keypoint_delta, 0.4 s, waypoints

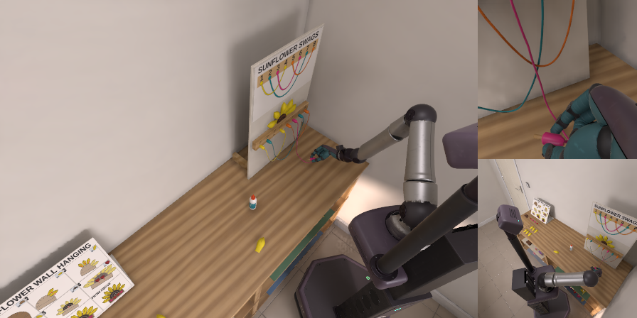R 390 1186 931, -71 69 -11, -15 0 99, 3, tips 16 34 125, 15 61 125, 7 44 68, -10 41 61, -22 40 55. Base. Camera 2096, 0 79 62, 100 1 0

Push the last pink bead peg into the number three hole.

R434392438500499595521499584t500505498i500495499m500500500r500500500l500500500 B500500500
